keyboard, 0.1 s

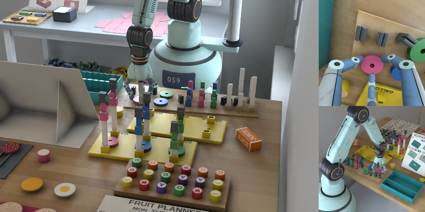R -64 838 1671, 0 100 -1, 93 0 -38, 47, tips 0 -31 146, 28 16 146, -27 16 146. Base. Camera 862, 1 46 89, 100 -1 0

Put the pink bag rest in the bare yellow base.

> r4 s1 x15
